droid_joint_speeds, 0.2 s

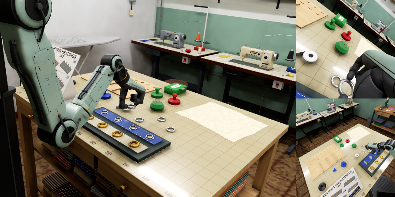R joints -73 7 119 -13 -91 16, 253 479 84, 1 0 -100, 60 80 0, 22, tips 22 28 129, 23 84 130, 8 53 78, -14 51 69. Torso joints 704. Base. Camera 540 -622 595, -18 91 -37, 97 22 7

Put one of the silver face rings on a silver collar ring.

[-0.39, -0.11, 0.13, 0.20, 0.03, -0.25, 0.94, 0.000, 0.000, 0.000, 0.000, 0.000, 0.000, 0.000, 0.000, 0.000, 0.000, 0.000, 0.000, 0.000, 0.000, 0.000, 0.00]
